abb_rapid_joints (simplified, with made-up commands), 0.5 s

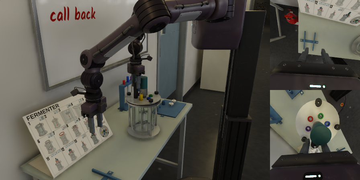R joints 92 16 -116 97 -64 -1 131, 425 -32 296, 0 1 -100, -65 76 1, 36. L joints 88 43 -124 71 -55 9 -76, 537 349 239, 0 0 -100, -29 -96 0, 44. Torso joints 941. Base. Camera 252 1108 691, 15 -93 -34, -99 -15 -2
T_ROB_R: MoveAbsJ [92.2,15.5,-115.9,97.4,-64.1,-1.2,130.7], v10, fine, tool0;
T_ROB_R: g_MoveTo 36.1;
T_ROB_L: MoveAbsJ [87.6,43.2,-124.1,70.7,-55.0,9.3,-75.9], v10, fine, tool0;
T_ROB_L: g_MoveTo 44.3;
Set_torso [941.4];
Set_base [0.0,0.0,0.0];

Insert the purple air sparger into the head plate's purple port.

T_ROB_R: MoveAbsJ [98.5,25.8,-115.8,100.3,-64.2,1.9,125.8], v200, fine, tool0;
T_ROB_R: g_MoveTo 33.1;
T_ROB_L: MoveAbsJ [87.8,43.2,-124.1,70.7,-55.2,9.3,-75.9], v10, fine, tool0;
Set_torso [940.3];
